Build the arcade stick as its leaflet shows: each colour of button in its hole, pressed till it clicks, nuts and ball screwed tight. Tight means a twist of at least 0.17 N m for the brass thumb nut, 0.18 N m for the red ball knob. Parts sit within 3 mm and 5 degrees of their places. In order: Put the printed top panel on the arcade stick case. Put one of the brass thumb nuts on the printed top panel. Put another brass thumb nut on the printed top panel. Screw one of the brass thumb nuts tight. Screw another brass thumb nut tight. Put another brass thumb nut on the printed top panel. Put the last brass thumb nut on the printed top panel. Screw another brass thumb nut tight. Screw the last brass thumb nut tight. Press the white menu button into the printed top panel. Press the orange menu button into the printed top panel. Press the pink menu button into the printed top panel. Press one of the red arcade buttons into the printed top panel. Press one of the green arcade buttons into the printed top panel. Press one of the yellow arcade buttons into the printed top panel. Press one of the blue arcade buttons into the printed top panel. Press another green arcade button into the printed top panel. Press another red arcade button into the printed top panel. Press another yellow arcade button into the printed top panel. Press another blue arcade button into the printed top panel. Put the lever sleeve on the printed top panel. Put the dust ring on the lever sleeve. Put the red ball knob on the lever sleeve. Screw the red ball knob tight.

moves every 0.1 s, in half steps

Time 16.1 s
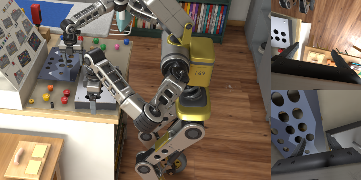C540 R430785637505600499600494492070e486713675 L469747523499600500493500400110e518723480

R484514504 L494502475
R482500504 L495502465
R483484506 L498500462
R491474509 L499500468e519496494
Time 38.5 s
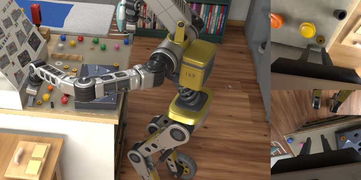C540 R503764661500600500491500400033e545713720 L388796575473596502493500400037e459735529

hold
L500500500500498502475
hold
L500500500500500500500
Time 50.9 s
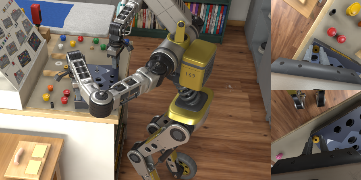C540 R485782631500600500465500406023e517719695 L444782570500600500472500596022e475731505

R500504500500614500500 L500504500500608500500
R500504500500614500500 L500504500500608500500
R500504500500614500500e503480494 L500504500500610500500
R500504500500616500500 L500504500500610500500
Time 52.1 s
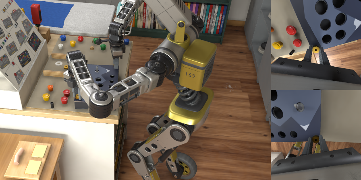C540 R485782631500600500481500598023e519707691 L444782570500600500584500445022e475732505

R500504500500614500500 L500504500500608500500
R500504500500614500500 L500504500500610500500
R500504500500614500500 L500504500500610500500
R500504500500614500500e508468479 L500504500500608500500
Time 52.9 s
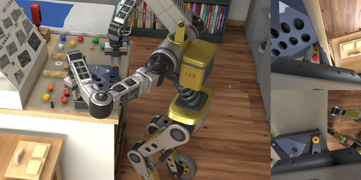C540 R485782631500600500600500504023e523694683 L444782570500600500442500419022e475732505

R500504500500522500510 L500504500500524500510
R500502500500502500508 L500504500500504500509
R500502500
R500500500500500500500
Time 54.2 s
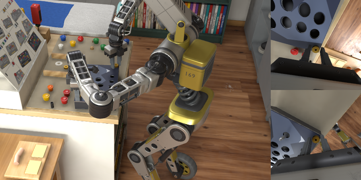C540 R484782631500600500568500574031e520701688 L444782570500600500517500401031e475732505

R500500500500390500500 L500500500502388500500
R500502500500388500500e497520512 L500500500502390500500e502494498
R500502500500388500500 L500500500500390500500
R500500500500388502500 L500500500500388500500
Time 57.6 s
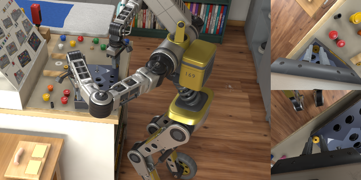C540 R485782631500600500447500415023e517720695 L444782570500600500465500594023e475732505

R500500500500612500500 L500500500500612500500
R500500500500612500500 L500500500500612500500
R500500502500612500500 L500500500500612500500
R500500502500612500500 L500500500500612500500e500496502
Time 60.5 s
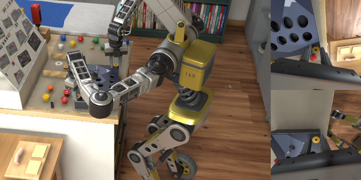C540 R484782631500600500596500529031e522697685 L444782570500600500465500406031e475732505

R502500500502388500500 L500500500500388500500
R502500500502388500500 L500500500500388500500e500496502
R500500500500388500500 L500500500500388500500
R500500500500388500500 L500500500502388500500
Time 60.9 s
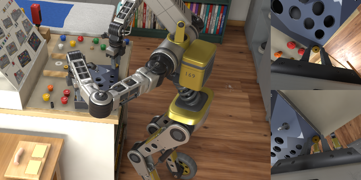C540 R485782631500600500541500591031e520703689 L444782570500600500547500412031e475732505

R500500500500390500500e495522512 L500500500500388500500
R500502500500390500500 L500500500500388500500
R500500500500388500500 L500500500500388500500
R500500500500388500500 L500500500500390500500e502492500
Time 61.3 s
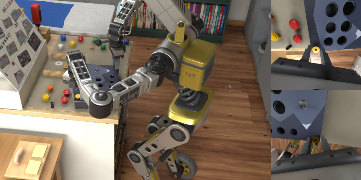C540 R485782631500600500459500591031e519709692 L444782570500600500597500476031e475732505

R500500500500388500500 L500500500500390500500
R500500500500388500500 L500498500500388500500
R500502500500388500500e497516506 L500500500500388500500
R500500500500390500500 L500500500500388500500
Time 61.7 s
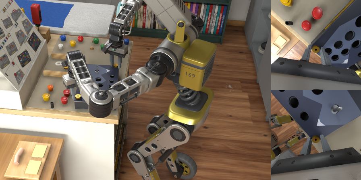C540 R485782632500600500405500530031e518713694 L444782570500600500582500557031e475731505

R500500500500390500500 L500500500500388500500
R500500500500388500500 L500500500500388500500
R500500500500388500500 L500500500500388500500
R500500500500388500500 L500502500500388500500
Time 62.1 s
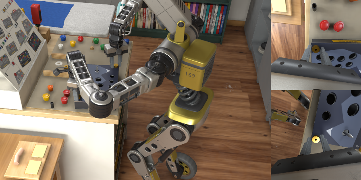C540 R485782631500600500409500458031e517718695 L444782570500600500522500598031e475732505

R500502500502388500500 L500500500500388500500
R500500500502388500500e498508500 L500500500500390500500e500494500
R500500500500388500500 L500500500500390500500
R500500500500390500500 L500500500500388500500
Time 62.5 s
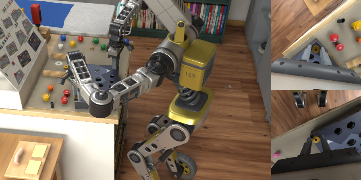C540 R485782632500600500482500402031e517721696 L444782570500600500434500575031e476731505

R500500500500390500500 L500500500500388500500
R500500500502388500500 L500500500500388500500
R500500500502396500500 L500500500500396500500
R500500500500436500500 L500500500500436500500
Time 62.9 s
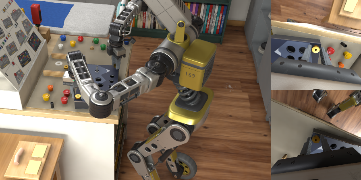C540 R485782631500600500556500417031e517724696 L444782570500600500400500507031e476732505

R500500500500478500489 L500500500500478500489
R500500500500496500500
hold
hold
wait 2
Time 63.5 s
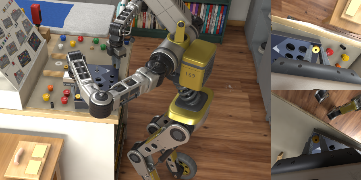C540 R485782631500600500559500419023e517724696 L444782570500600500400500503023e475732505

R498500500500548500500e500488498 L500500500500546500500e502494502
R498500500500594500500 L500500500500594500500
R498500500500610500500 L500500500500610500500
R498500500500612500500 L500500500500612500500
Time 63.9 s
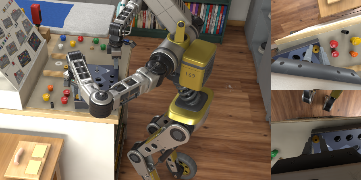C540 R485782631500600500498500400023e517722696 L444782570500600500423500563023e476731505

R498500500500614500500 L500500500500612500500
R498500500500614500500e502480496 L500500500500612500500
R498500502500612500500 L500500500500612500500
R498500502500612500500 L500500500500612500500e500496502
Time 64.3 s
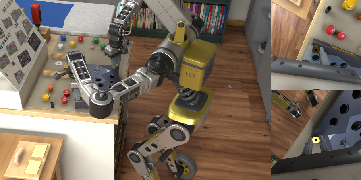C540 R485782631500600500424500436023e517719695 L444782570500600500496500600023e475732505

R500500502500612500500 L500500500500612500500
R500500502500612500500 L500500500500610500500
R500500502500614500500 L500500500500610502500
R500500502502614500500 L500500500500612502500
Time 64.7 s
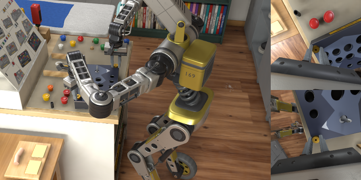C540 R484782631500600500401500515023e518716695 L444782570500600500572500569023e475732505

R500500502502612500500e503476492 L500500500500612500500
R500500502500612500500 L500500500500612500500
R500500502500612500500 L500500500500612500500
R500500502500612500500 L500500500500612500500e502494500
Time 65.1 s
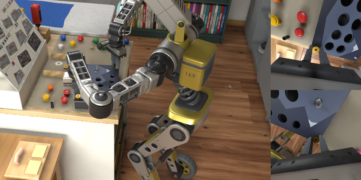C540 R484782631500600500446500584023e518711693 L444782570500600500600500492023e475732505

R500500502500612500500e505472488 L500500500500612500500
R500500500500612500500 L500500500500612500500
R500500500500612500500 L500500500500612502500
R500500500500612500500 L500500500500612502500
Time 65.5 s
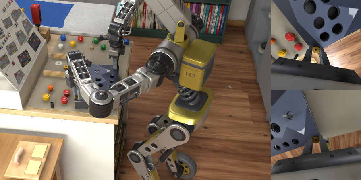C540 R484782631500600500527500596023e519706691 L444782570500600500560500420023e475731505

R500500500500612500500 L500500500500612500500
R500500500500612500500 L500500500500612500500
R500500500500610500500 L500500500500612500500
R500500500500610500500e508468477 L500500500500612500500
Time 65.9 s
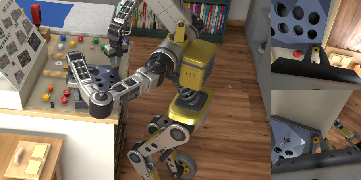C540 R484783632500600500590500544023e521701688 L444782570500600500480500402023e475732505

R500500500500612500500 L500500500500612500500
R500500500500604500500 L500500500500604500500e502492500
R500500500500564500500 L500500500500564500500
R500500500500524500508 L500500500500522500510
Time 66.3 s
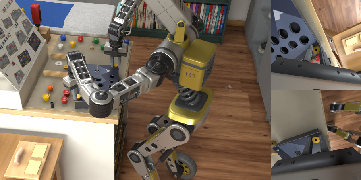C540 R485783632500600500599500486023e522695683 L444782570500600500429500430023e475731505

L500500500500504500508
hold
hold
hold
hold
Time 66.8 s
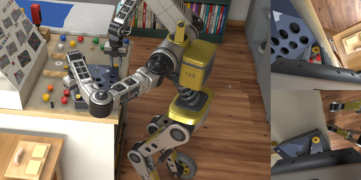C540 R485783631500600500599500484031e522694683 L444782570500600500427500431031e475731505

R500500500500452500500 L500500500500452500500
R500500500500406500500 L500500500500406500500
R500500500500390500500 L498500500500390500500
R500500500500388500500 L500500500500388500500
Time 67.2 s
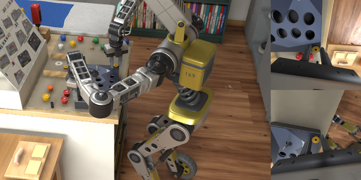C540 R485782632500600500587500549031e521699687 L444782570500600500485500401031e475732505

R500500500500388500500 L500500500500388500500
R500502500500388500500 L500500500500388500500
R498500500500388500500 L500500500500388500500
R498500500500388500500 L500500500500390500500
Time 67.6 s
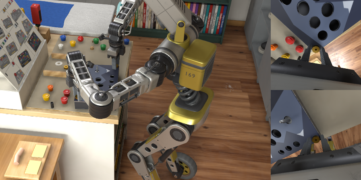C540 R484783631500600500531500595031e519706691 L444782570500600500556500417031e475732505

R500500500500390500500e497518508 L500500500500390500500e500494500
R502500500500390500500 L500500500500388500500
R500500500500388502500 L500500500500388500500
R500502500500388500500 L500500500500388500500
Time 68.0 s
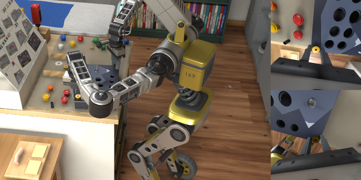C540 R484783631500600500441500581031e519711693 L444783570500600499600500497031e475732505

R500500500500388500500 L500500500500388500500
R500500500500388500500 L500500500500388500500
R500500500500388500500e498514504 L500500500500388500500e500494496
R500500500500390500500 L500500500500388500500
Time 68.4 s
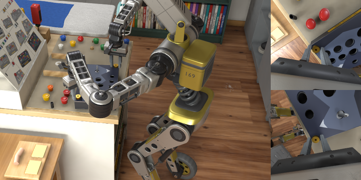C540 R484782631500600500400500509031e518715694 L444782570500600500568500573031e475732505

R500500500500390500500 L500500500500388500500
R500500500500388500500 L500500500500388500500
R500500500500388500500 L500500500500390500500
R500500500500388500500 L500500500500390500500
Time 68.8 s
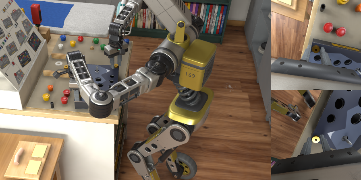C540 R484782631500600500427500432031e517719695 L444782570500600500491500600031e475732505

R500500500500388500500e498508500 L500500500500388500500
R500502500500388500500 L500500500500388500500
R500500500500388500500 L500500500500388500500e502492500
R500500500500390500500 L500500500500388500500
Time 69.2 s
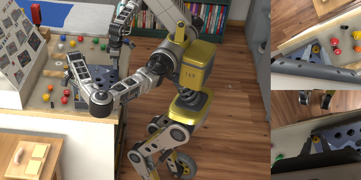C540 R484782631500600500503500400031e517722696 L444782570500600500419500559031e476731505

R500500500500390500500 L500500502500388500500
R500500500500396500500 L500502500500396500500
R500500500502434500500 L500500500500436500500
R500500500502478500489 L500500500500478500489
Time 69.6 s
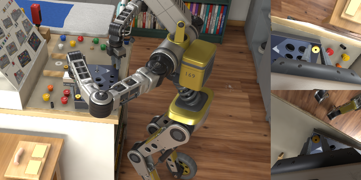C540 R485783631500600500559500419028e516724696 L444782570500600500400500503028e476731505

L500500500
R500500500500500500500
hold
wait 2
R500500500500548500500 L500500500500546500500
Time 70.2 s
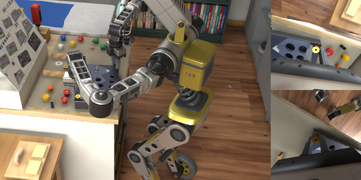C540 R485783631500600500555500417023e516724696 L444783570500600500400500507023e476731505

R500500500500594500500e502486500 L500500500500594500500
R500500500500610502500 L500500500500610500500
R500500500500612502500 L500500500500612500500
R500500500498612500500 L500500500500612500500
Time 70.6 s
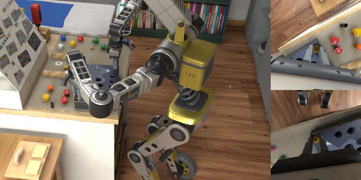C540 R485783631500600500476500403023e517722696 L444783570500600500438500578023e476732505

R500500500498612500500e502484496 L500500500500612500500
R500500500500612500500 L500500500500612500500e500496502
R500500500500612500500 L500500500500612500500
R500500502500612500500 L500500500500612500500
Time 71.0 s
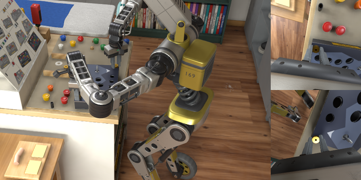C540 R485783631500600500411500454023e517718695 L444783570500600500517500598023e475731505

R500500502500612500500 L500500500500612500500
R500500502500612500500 L500500500500612502500
R500500500500612500500 L500500500500612502500
R500500500500610500500e503476492 L500500500500612500500e502496502
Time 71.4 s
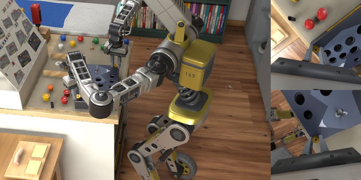C540 R484783631500600500403500526023e518715694 L444783570500600500579500561023e475732505

R500500500500610500500 L500500500500612500500
R500500502500612500500 L500500500500612500500
R500500502500612500500 L500500500500610500500
R500500500500612500500 L500500500500610500500
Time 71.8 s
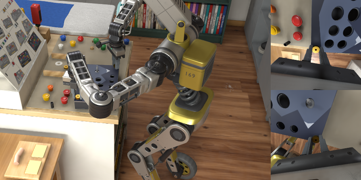C540 R484783631500600500455500589023e518711693 L444783570500600500598500481023e475732505

R500500500500612500500 L500500500500612500500
R500500500500612500500e505472486 L500500500500612500500e500496500
R500500500500612500500 L500500500500612500500
R500500500500612500500 L500500500500612500500
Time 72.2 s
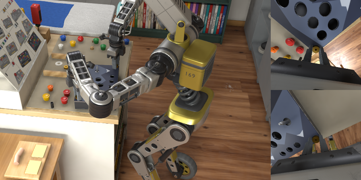C540 R484783631500600500537500593023e519705690 L444783570500600500551500414023e475732505

R500500500500612500500 L500500500500612500500
R500500500500612500500 L500500500500612500500
R500500500500612500500 L500500500500612500500
R500500500500610500500e508468477 L500500500500612500500e502496498
